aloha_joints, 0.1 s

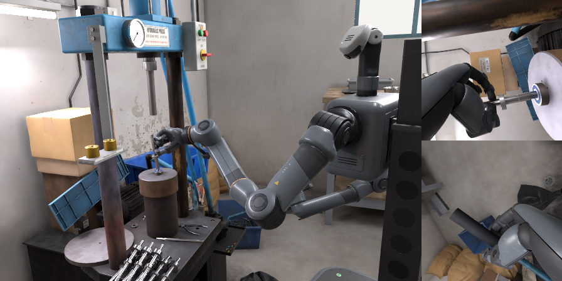R joints -4 11 -54 90 -49 -91 -90, 432 -154 512, 79 -61 0, -12 -16 -98, 17, tips 17 30 124, 25 64 125, 6 64 125, -14 64 121. L joints 13 45 -7 114 -8 -60 -7, 634 429 845, 47 76 -45, -88 39 -26, 0, tips 17 -34 108, 25 -54 110, 6 -45 63, -14 -43 56. Torso joints 406. Base. Camera -315 1150 1168, 66 -71 -24, -74 -67 -4
[0.222, 0.778, -0.117, 1.990, -0.148, -1.046, -0.124, 0.00, 0.017, -0.034, 0.108, 0.025, -0.054, 0.110, 0.006, -0.045, 0.063, -0.014, -0.043, 0.056, -0.066, 0.188, -0.946, 1.563, -0.863, -1.585, -1.568, 0.18, 0.017, 0.030, 0.124, 0.025, 0.064, 0.125, 0.006, 0.064, 0.125, -0.014, 0.064, 0.121, 0.406, 0.000, 0.000, 0.000]

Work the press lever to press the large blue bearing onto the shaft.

[0.217, 0.777, -0.120, 1.993, -0.165, -1.040, -0.120, 0.00, 0.020, -0.043, 0.103, 0.024, -0.045, 0.104, 0.006, -0.045, 0.063, -0.013, -0.042, 0.057, -0.066, 0.188, -0.946, 1.563, -0.863, -1.584, -1.568, 0.18, 0.017, 0.030, 0.123, 0.025, 0.064, 0.125, 0.006, 0.064, 0.124, -0.014, 0.064, 0.121, 0.406, 0.000, 0.000, 0.000]
